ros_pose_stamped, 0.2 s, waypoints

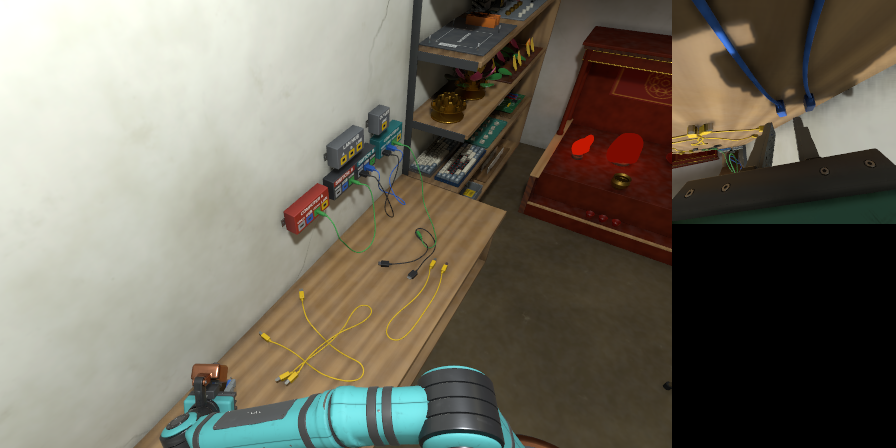R 787 332 41, 51 -62 -60, 77 64 -1, 26. Camera 213 449 1037, 52 -51 -68, -73 -68 -6
pose: {position: {x: 0.7868, y: 0.3325, z: 0.0413}, orientation: {x: 0.379, y: 0.810, z: -0.192, w: 0.404}}
gripper: {position: 0.0265}

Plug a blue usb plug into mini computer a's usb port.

pose: {position: {x: 0.7877, y: 0.3321, z: 0.0185}, orientation: {x: 0.386, y: 0.807, z: -0.196, w: 0.403}}
